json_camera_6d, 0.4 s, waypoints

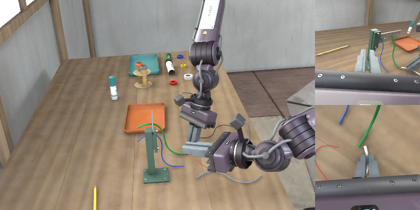R 106 123 1221, -18 95 25, -63 -31 71, 5. L 78 107 975, -83 -3 56, 52 -41 75, 7. Camera 674, -6 -89 -44
{"right": {"position": [0.106, 0.123, 1.221], "rotation": [-0.753, 0.027, -0.657, -0.632, -0.308, 0.711], "gripper": 0.005}, "left": {"position": [0.078, 0.107, 0.975], "rotation": [-0.210, -0.912, -0.353, 0.519, -0.410, 0.750], "gripper": 0.007}}

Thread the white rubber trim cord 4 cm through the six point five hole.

{"right": {"position": [0.104, 0.113, 1.216], "rotation": [-0.770, 0.015, -0.637, -0.608, -0.318, 0.728], "gripper": 0.000}, "left": {"position": [0.078, 0.107, 0.975], "rotation": [-0.210, -0.912, -0.353, 0.519, -0.410, 0.750], "gripper": 0.009}}
